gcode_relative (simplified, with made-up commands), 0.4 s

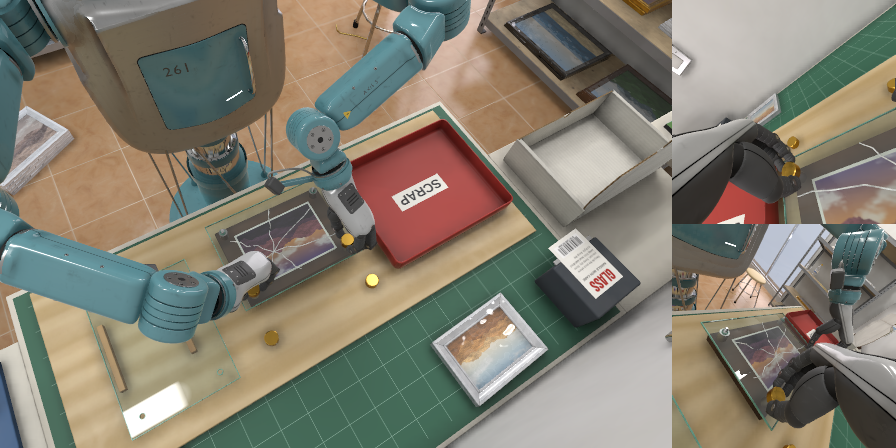R 528 -100 68, 0 0 -100, -25 97 0, 17, tips 16 30 124, 24 62 125, 6 62 126. L 528 91 66, 0 0 -100, -95 -30 0, 16, tips 16 -32 124, 24 -63 125, 6 -63 125. Base. Camera 770 -130 768, -35 28 -89, 51 86 6

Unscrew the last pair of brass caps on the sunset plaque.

T1 G91 G1 X1.0 Y-0.9 Z-1.1 A0.3 B0.0 C33.6 S1.8
T1 M100 (thumb) -0.6 0.5 -0.9
T2 G91 G1 X-0.8 Y-0.8 Z-0.8 A0.0 B-0.3 C34.2 S1.0
